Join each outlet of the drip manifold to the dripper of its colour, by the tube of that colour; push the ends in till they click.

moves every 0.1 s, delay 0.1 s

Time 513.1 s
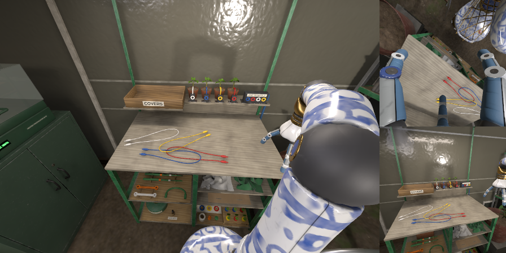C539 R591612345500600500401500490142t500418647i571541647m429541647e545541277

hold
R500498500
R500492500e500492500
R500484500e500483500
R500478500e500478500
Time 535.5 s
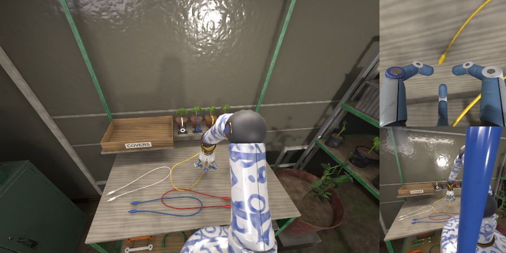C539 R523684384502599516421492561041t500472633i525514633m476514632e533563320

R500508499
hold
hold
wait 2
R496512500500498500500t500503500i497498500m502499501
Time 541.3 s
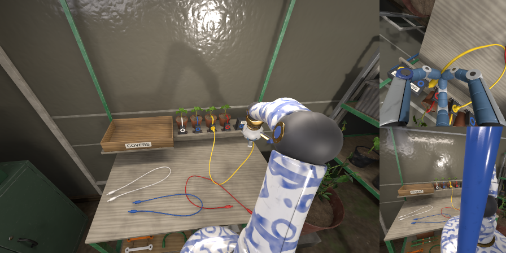C539 R586639391524591532405529490000t500487632i505502633m496503633e553549298

R521517521501498499500t500521482i471485466m528484466
R510515517t500522481i471484464m529484464
R502510511
R499505505t500521483i472485467m527484467
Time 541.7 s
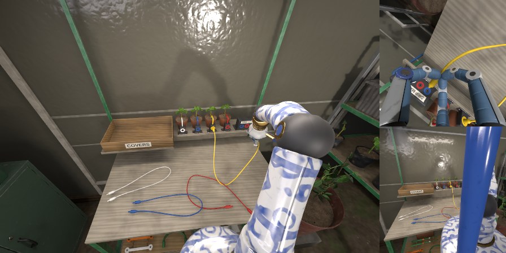C539 R592645398524591533405529488000t500487632i505502633m496502633e558555305

Rt500518486i475487473m524486473
Rt500515490i478489480m521488480
Rt500511492i482491485m517491485
B500499500
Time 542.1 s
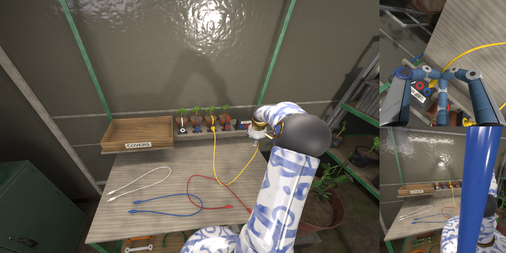C539 R592645399524591534405530488000t500487633i505502634m496503634e558555305

B501492500
Rt500512492 B503479500
B505466500
B505459500
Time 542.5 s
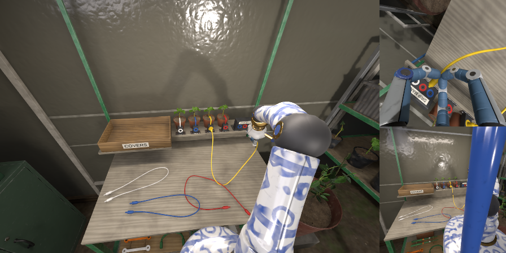C539 R592645399525591534405530488000t500487633i505502634m496503634e558555305

B505459500
B505465500
B503478500
hold
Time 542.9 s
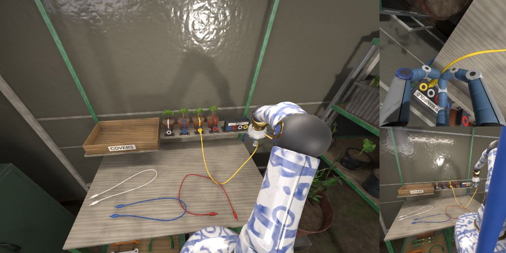C539 R591646398524591533405529488000t500487633i505502634m496503634e556555305

hold
hold
hold
hold
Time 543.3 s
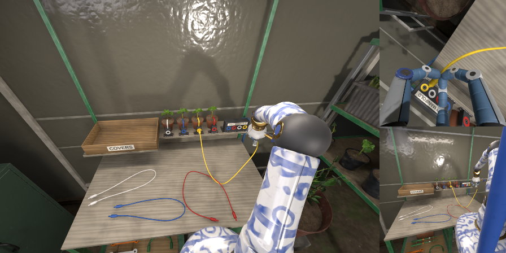C539 R592645399524591534405530488000t500487633i505502634m496503634e557555305

hold
hold
hold
hold
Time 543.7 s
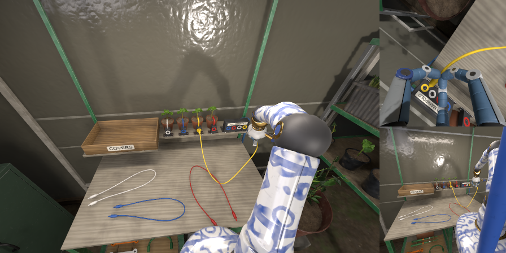C539 R592645399524591534405530488000t500487633i505502634m496503634e557555305

R499506508500500501500
R499513517500500503500
R499519524499500505500
R499520525499499505500
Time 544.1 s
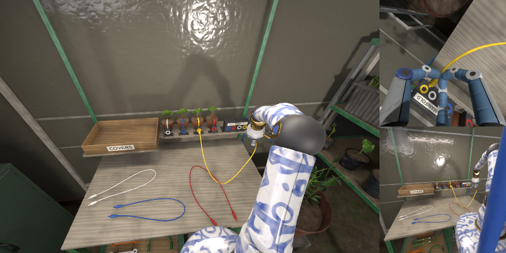C539 R591650405521592533404526488000t500487633i505502634m496503634e560561311

R499516519500499503500t500513491i481490483m518490483
R500509512
R500504505
Rt500512492i482491485m517490485
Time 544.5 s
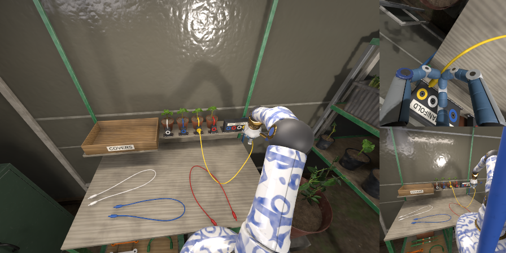C539 R591655411518593533403523487000t500487633i505502634m496502634e563567317

R500500500
hold
R500499501
R500495509499499500500
R499491517497499500500
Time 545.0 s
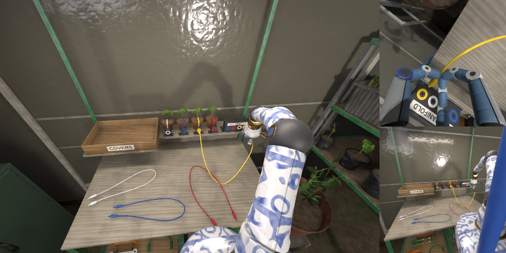C539 R591655412518593533403523487000t500487633i505502634m495502634e563568318

R499492519497499500500
R499496516498499499500
R499499512
R498502509
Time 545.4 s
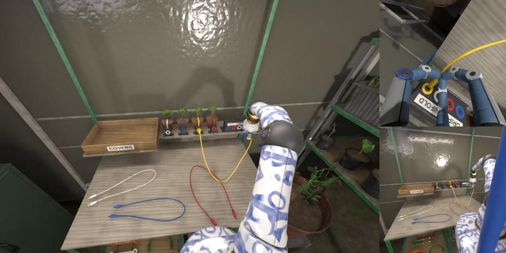C539 R591652419518594529404523485000t500487633i505502634m495502634e562574324

R498503507
R499503506
R499501505
R499501504501499500500
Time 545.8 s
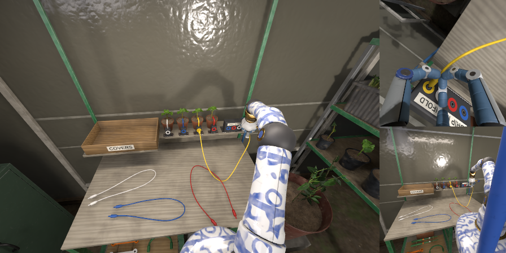C539 R590653422518594529404523485000t500487633i505502634m495502634e562577326

R499499503505498501500
R500498501509497501500
R500496500510497501500t500513491i481490483m518490483
R500497501511497501500t500515489i478489479m521488479
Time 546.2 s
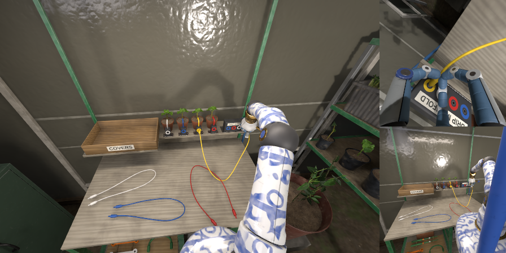C539 R590653423516591538404523484000t500487633i505502634m495502634e564573322

R500497501511497501500t500513491i481490483m518490483
R499496502510496501500t500516488i478489479m521488479
R498498504506497501500t500518486i476487475m523487475
R498500507t500520484i474486471m525486471
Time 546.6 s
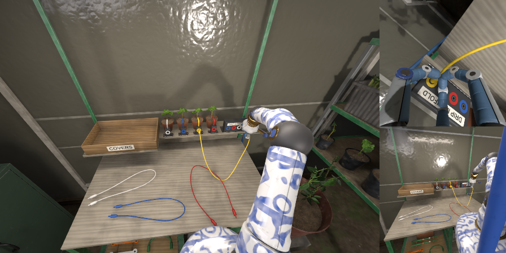C539 R590652424513585551405525483000t500487633i505502634m496502634e566569318

R497500507501500500500t500522482i472485468m527485468
Rt500523480i470484464m529484464
hold
hold
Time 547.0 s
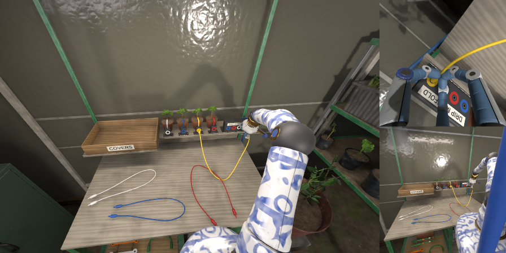C539 R590652425513584552404525484000t500487633i505502633m496502633e566569318

hold
R497499507
R496500510
R495500512t500523480
R494499512
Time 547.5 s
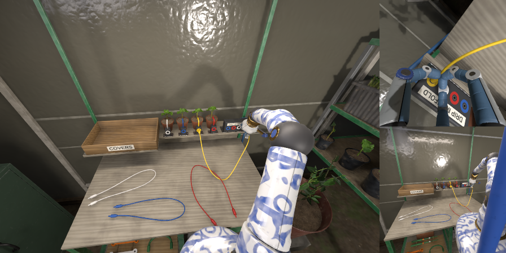C539 R589652426513584552404525484000t500487633i505502633m496502633e565570320

R495498511
R497496510
R498497511
R499499511
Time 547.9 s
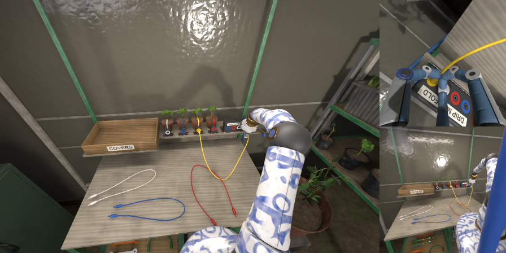C539 R589652427513585552404524484000t500487633i505502633m496503633e565571320

R497500511m529483464
R495501511
R494500511
R494498510
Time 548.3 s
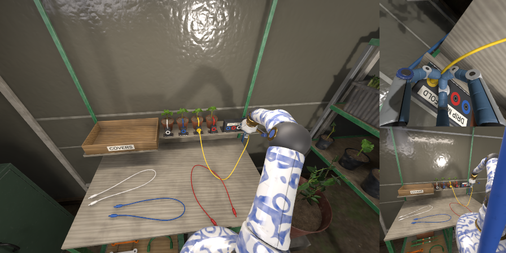C539 R589653427513584552404525484000t500487633i505502633m496503633e565571321

hold
R497498510
R498497507
R499497503
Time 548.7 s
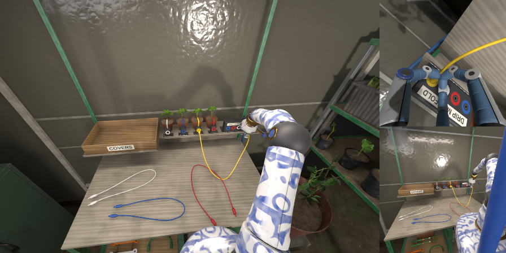C539 R589653427513584552404525484000t500488633i505500633m496502633e565571320

R500497499
R500496497t500523480
hold
R500497498
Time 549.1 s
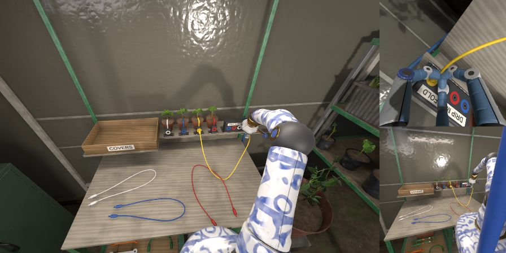C539 R590652425513584553404525484000t500489633i505498633m497501632e566569318

hold
hold
R500498500t500519482i473488470m526486470
R500498501t500507492i489497487m510496487
Rt500490499i511510498m488508498
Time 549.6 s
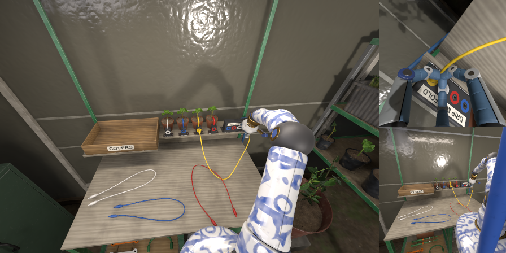C539 R590652425513584552405525483000t500489633i505499632m497501632e566570318

R501498499t500483500i519514500m479513500
R501496496t500481501i521516501m477514501
R501498492i518512502m486508503
R501497489t500497500i506504501m495503501
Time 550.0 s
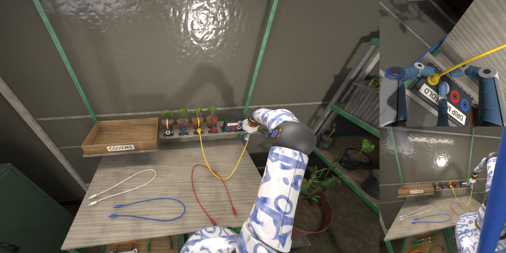C539 R590651424513584553405525484041t500471632i524515632m476514632e566569317

R501494486t500501500i500500501m500500501
R502489484
R502486482i498498500
R500485478499504501500i499499500
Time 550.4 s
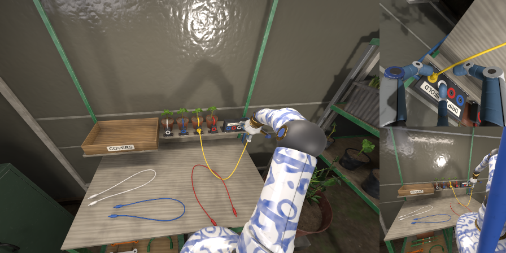C539 R591647417513584553405525484041t500472632i525515633m475514633e566563311

R498487473498509501500
R494492467497517502500
R491496463496526503500
R488499463496531504500
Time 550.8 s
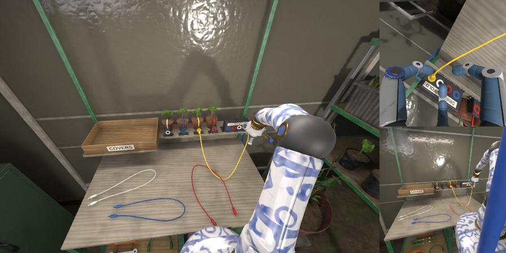C539 R588643403522586546403522507041t500472632i524514633m476514633e555553304

R488502464496533504500
R488504466497534504500
R487506468497534505500
R487507470497535505500
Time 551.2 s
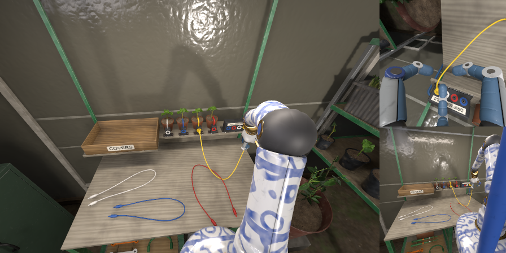C539 R583645388534590528416516552041t500472632i524514633m476514633e543549301

R488508472498535505500
R488509473499535505500
R489509473500534505500
R489509473501534505500
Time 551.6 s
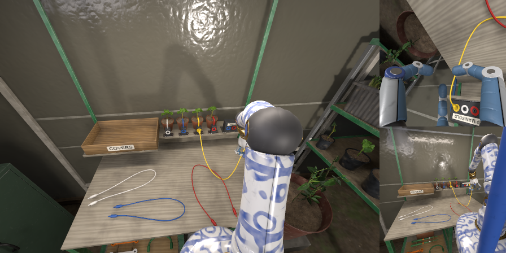C539 R578649375536593508453511587041t500472632i524514633m476514633e538549302

R488510474501534506500
R488511475502534505500
R489512474502535505500
R489512474503535504500
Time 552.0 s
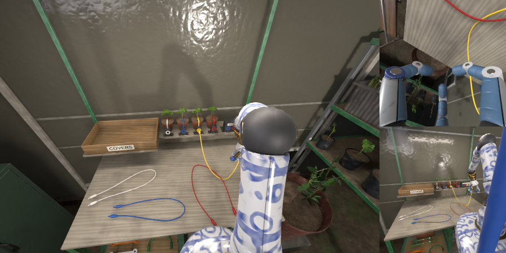C539 R572654363529595494502505600041t500472632i524514633m476514633e536549301

R489513474504534504500
R488514474504534503500
R488514474504534502500
R488516474505533502500
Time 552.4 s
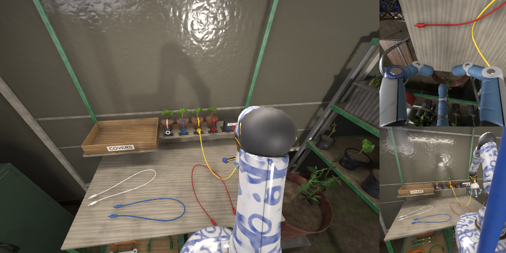C539 R567660352521597488551500586041t500472632i524514633m476514633e534548299

R488518473505534502500
R488520473505534501500
R487522473505533499500
R486526472505532499500
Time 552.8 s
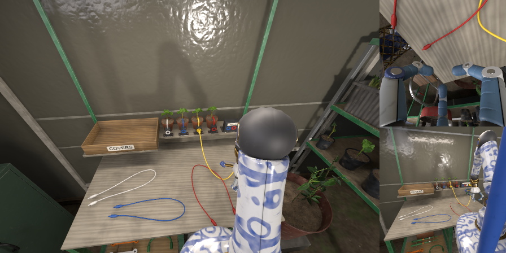C539 R561669340513598487587495549041t500472632i524514633m476514633e532547298

R487529474504529499500
R490530479503521499500
R493528485502512499500
R496523491
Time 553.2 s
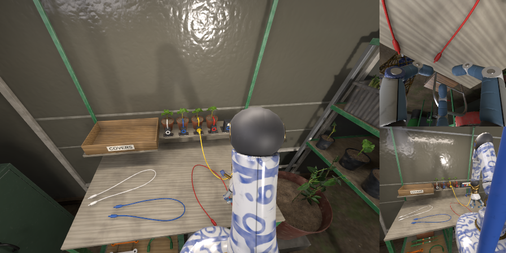C539 R556682330511599488598491518041t500472632i524514633m476514633e530550303

R498517496500501500500
R499509499
R500502500
hold
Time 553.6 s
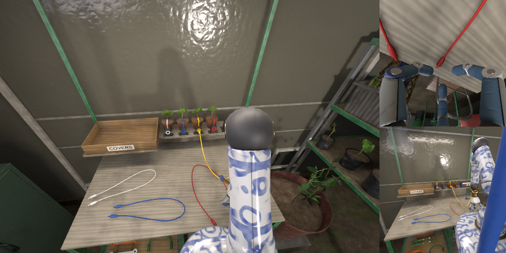C539 R556687329511599488598491517041t500472632i524514633m476514633e530552307

hold
R501513504t500503500i497498500m503498500
R501526508500501500500t500505500i496497500m504497500
R502529509i496497500m504497500
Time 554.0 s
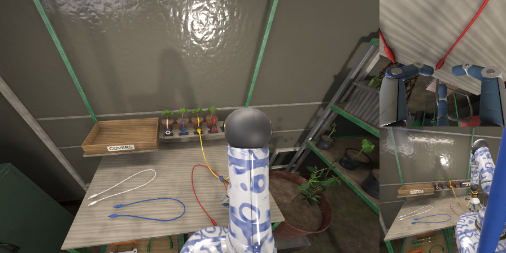C539 R556693331511599487598492516036t500474632i522513633m478513633e531556312

R501525505t500504500i495497500m505497500
R501517502i495498500m505498500
R500510501t500503500i495498500m505498500
R500505500t500503500i495498500m505497500
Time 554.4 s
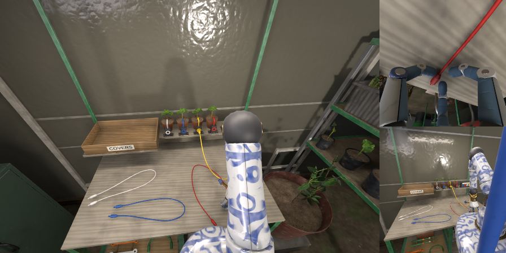C539 R556701333510599487598492516025t500478633i517510633m483510633e532562320

R500502500t500504500i496497500m504497500
R500501500t500504500i496497500m505497500
Rt500504500i496497500m505497500
R500501500t500504500i495497500m505497500
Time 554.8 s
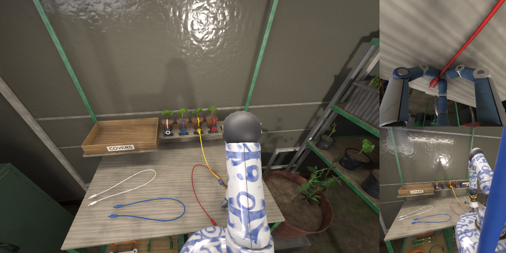C539 R556702333510599488598492516014t500483633i512507633m488507633e532563320

Rt500504500i495497500m505497500
Rt500499500i495497500m505497499
Ri495497500m505496499
Ri495497499m505496499
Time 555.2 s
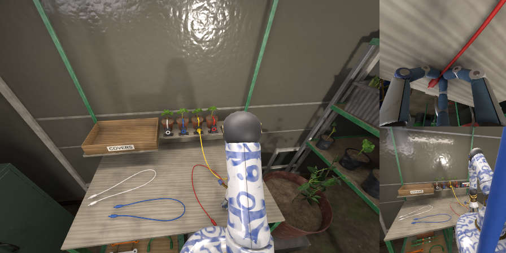C539 R556702333510599488598492516006t500484633i507504633m493505633e533563320

Ri495497499m505496499
Ri494497499m506497499
Rm506496499
Rt500505498i493497495m507496494
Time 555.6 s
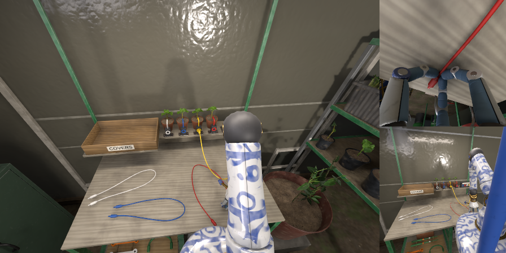C539 R556702333510599488598492516005t500482633i506502634m494503635e533563320

Rt500513492i484492485m517491484
Rt500520486i476488474m524487473
Rm524487474
Rt500514491i480491481m519489481
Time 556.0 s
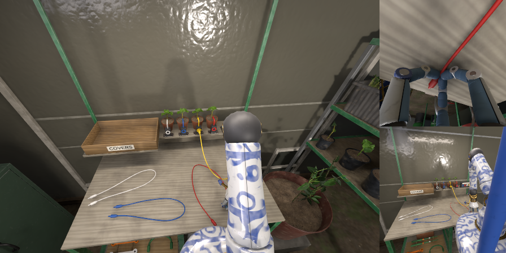C539 R556702333510599488598492516000t500486632i506501633m496502633e533563320

Ri480491482m519489482
R500497500
R500494500
R500490499t500510494i484493487m515491487
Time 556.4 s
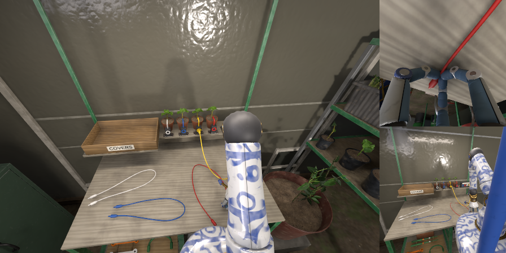C539 R556701333510599488598492516001t500486632i506501633m496502633e532562319

R500487499t500509495i486494489m514492489
R500482500
R500477500m514492488
R500471500i485493488
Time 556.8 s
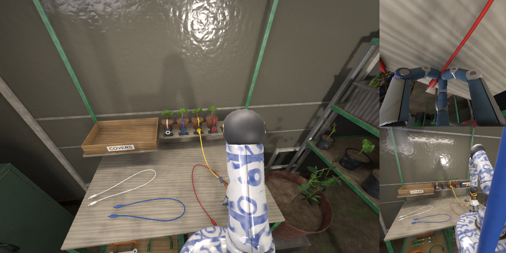C539 R556693333510599488598492516001t500485632i506501633m496503634e531556313

R500470500t500510494i484493487m515491487
R500481500t500512492i482491484m517490484
R500493500t500514490i480490481m520489480
Rt500513491i480491482m519489482
